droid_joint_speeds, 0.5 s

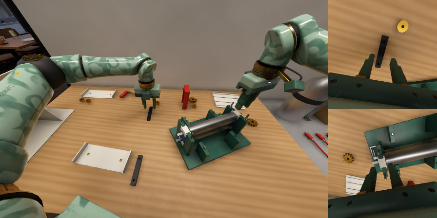R joints 110 30 -84 84 -128 125 153, 569 -157 170, -1 0 -100, -62 78 0, 29. L joints 108 41 -101 91 -116 99 -146, 560 227 57, -1 -1 -100, 26 -97 0, 38. Torso joints 228. Base. Head 19 45. Camera 192 26 444, 67 23 -70, 32 -95 0

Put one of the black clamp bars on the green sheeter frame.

[0.00, 0.00, 0.00, 0.00, 0.00, 0.00, 0.00, 0.74, -0.14, 0.00, -0.02, 0.00, -0.06, -0.14, 0.08, 0.66, 0.000, 0.000, 0.000, 0.000, 0.00, 0.00]
